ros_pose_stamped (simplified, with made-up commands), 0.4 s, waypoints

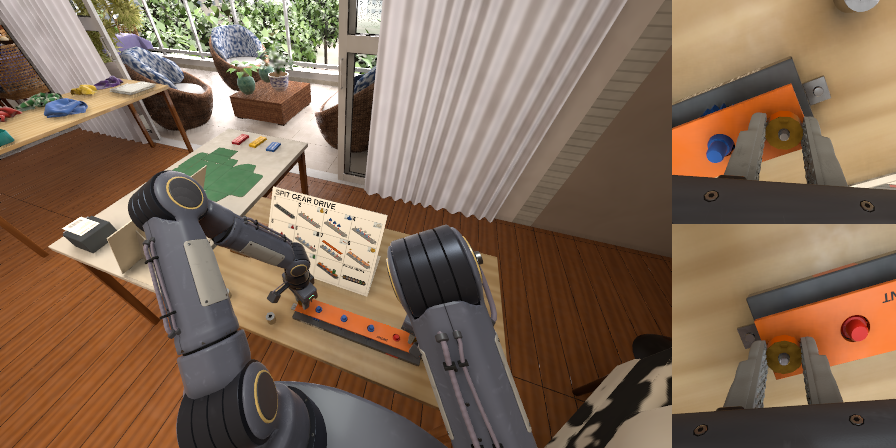R 384 -95 843, 0 0 -100, 20 98 0, 25. L 385 269 843, 0 0 -100, 45 89 0, 27. Base. Camera 49 30 1596, 66 24 -71, 35 -94 0
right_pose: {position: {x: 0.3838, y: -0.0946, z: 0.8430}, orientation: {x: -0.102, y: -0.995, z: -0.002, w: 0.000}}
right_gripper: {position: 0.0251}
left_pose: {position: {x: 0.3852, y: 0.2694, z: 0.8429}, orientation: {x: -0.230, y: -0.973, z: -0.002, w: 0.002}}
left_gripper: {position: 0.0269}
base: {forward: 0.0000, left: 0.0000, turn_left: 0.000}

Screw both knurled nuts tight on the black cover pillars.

right_pose: {position: {x: 0.3842, y: -0.0951, z: 0.8425}, orientation: {x: -0.099, y: -0.995, z: -0.002, w: 0.001}}
right_gripper: {position: 0.0405}
left_pose: {position: {x: 0.3851, y: 0.2700, z: 0.8421}, orientation: {x: -0.229, y: -0.973, z: -0.001, w: 0.003}}
left_gripper: {position: 0.0369}
base: {forward: -0.0001, left: -0.0002, turn_left: 0.000}
